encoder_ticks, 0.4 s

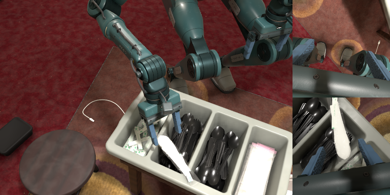R joints -4 50 -5 103 49 -66 0, 440 -392 431, 42 9 -90, 22 -97 0, 70. L joints 44 12 -70 118 51 -115 89, 288 -3 517, 0 0 -100, 0 -100 0, 110. Torso joints 50. Camera 854 -592 1140, -61 20 -77, 31 95 0
2007,2617,1995,3224,2606,1294,2051,70,2551,2180,1252,3393,2627,736,3064,110,50

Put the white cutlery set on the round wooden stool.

2009,2602,1981,3197,2595,1317,2037,62,2550,2180,1251,3392,2626,738,3063,110,50
